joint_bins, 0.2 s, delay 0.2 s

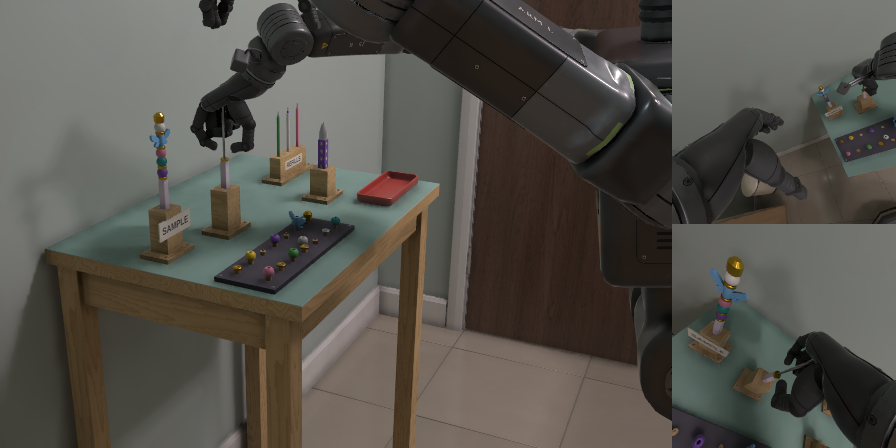R joints 102 35 -92 79 -117 71 -121, 666 -199 126, 0 0 -100, 99 -17 0, 14, tips 17 26 107, 18 67 108, 6 44 71, -10 42 61, -22 40 56. L joints 132 24 -82 90 87 -97 66, 502 54 377, 0 0 -100, -100 0 0, 96, tips 15 12 123, 21 -106 124, 4 -106 125, -13 -107 122, -28 -104 102. Torso joints 204. Camera 155 1012 507, 24 -90 -36, -96 -26 1

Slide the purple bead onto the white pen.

128 131 128 129 129 127 126 39 128 128 128 128 128 128 128 128 128 128 128 129 128 128 129 128 128 128 128 128 128 128 255 128 128 128 128 128 128 128 128 128 128 128 128 128 128 128 128
